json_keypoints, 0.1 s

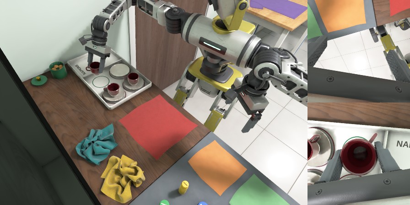R 376 -438 94, 41 6 -91, 15 -99 1, 57. L 303 218 222, 0 0 -100, -63 -78 0, 110. Base. Camera 813 236 750, -53 -38 -76, -63 78 5
{"right": {"points": [326.7, -444.5, 203.5, 370.2, -399.6, 94.1, 381.5, -475.9, 94.5]}, "left": {"points": [303.2, 217.5, 342.0, 262.1, 167.3, 222.0, 343.8, 268.3, 222.1]}, "base": [0.0, 0.0, 0.000]}

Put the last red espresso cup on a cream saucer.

{"right": {"points": [288.9, -436.2, 200.0, 329.6, -390.6, 90.4, 344.1, -462.5, 90.4]}, "left": {"points": [303.0, 217.5, 342.1, 262.0, 167.3, 222.0, 343.7, 268.4, 222.2]}, "base": [-0.2, 0.0, 0.000]}
